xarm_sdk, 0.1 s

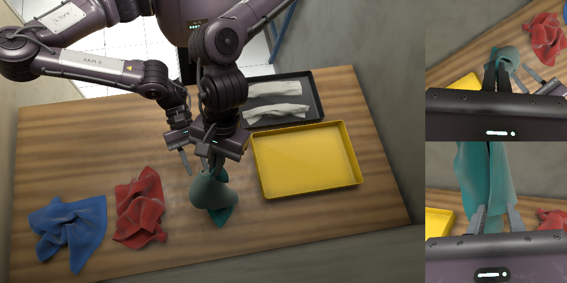R 532 -131 238, 88 12 -47, 14 -99 1, 34. L 581 -99 390, 41 -13 -90, -63 -76 -17, 3. Base. Camera 723 -164 1012, -31 11 -94, 25 97 3
right.set_servo_cartesian([532.3, -131.4, 237.7, 179.3, -62.2, 8.5])
right.set_gripper_position(265)
left.set_servo_cartesian([580.8, -98.6, 390.0, -169.2, -23.1, -44.0])
left.set_gripper_position(22)
base.move(0.0, 0.0, 0.0)

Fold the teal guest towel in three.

right.set_servo_cartesian([532.3, -131.4, 237.7, 179.3, -62.2, 8.4])
left.set_servo_cartesian([580.7, -98.8, 390.2, -169.7, -23.2, -43.4])
left.set_gripper_position(3)
base.move(-0.1, -0.1, 0.0)
